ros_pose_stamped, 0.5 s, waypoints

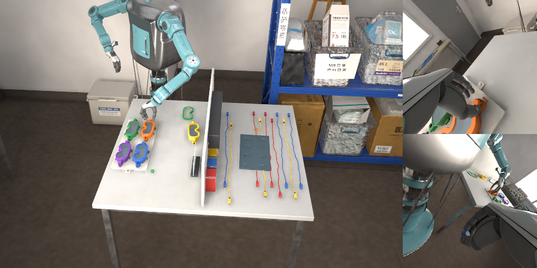R 259 -132 93, 0 0 -100, 7 100 0, 12, tips 16 33 124, 21 60 126, 4 60 125. L 390 454 52, -2 1 -100, -52 86 2, 30, tips 15 -24 125, 21 -69 125, 4 -69 125. Base. Camera 1507 2230 1483, -52 -61 -60, -76 65 1
right_pose: {position: {x: 0.2588, y: -0.1323, z: 0.0929}, orientation: {x: 0.037, y: 0.999, z: 0.000, w: 0.001}}
right_gripper: {position: 0.0125}
right_thumb: {thumb_x: 0.0157, thumb_y: 0.0325, thumb_z: 0.1242}
right_index: {index_x: 0.0211, index_y: 0.0598, index_z: 0.1256}
right_middle: {middle_x: 0.0044, middle_y: 0.0602, middle_z: 0.1249}
left_pose: {position: {x: 0.3898, y: 0.4535, z: 0.0524}, orientation: {x: 0.268, y: -0.963, z: -0.007, w: 0.008}}
left_gripper: {position: 0.0300}
left_thumb: {thumb_x: 0.0149, thumb_y: -0.0242, thumb_z: 0.1246}
left_index: {index_x: 0.0213, index_y: -0.0694, index_z: 0.1254}
left_middle: {middle_x: 0.0036, middle_y: -0.0689, middle_z: 0.1253}
base: {forward: 0.0000, left: 0.0000, turn_left: 0.000}

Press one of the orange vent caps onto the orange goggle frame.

right_pose: {position: {x: 0.2590, y: -0.1324, z: 0.0928}, orientation: {x: 0.037, y: 0.999, z: 0.000, w: 0.001}}
right_gripper: {position: 0.0000}
right_thumb: {thumb_x: 0.0160, thumb_y: 0.0367, thumb_z: 0.1231}
right_index: {index_x: 0.0209, index_y: 0.0576, index_z: 0.1250}
right_middle: {middle_x: 0.0040, middle_y: 0.0576, middle_z: 0.1238}
left_pose: {position: {x: 0.4056, y: 0.4370, z: 0.0475}, orientation: {x: 0.269, y: -0.963, z: -0.035, w: 0.012}}
left_gripper: {position: 0.0304}
left_thumb: {thumb_x: 0.0151, thumb_y: -0.0237, thumb_z: 0.1246}
left_index: {index_x: 0.0213, index_y: -0.0696, index_z: 0.1254}
left_middle: {middle_x: 0.0037, middle_y: -0.0691, middle_z: 0.1253}
base: {forward: -0.0004, left: -0.0003, turn_left: 0.000}
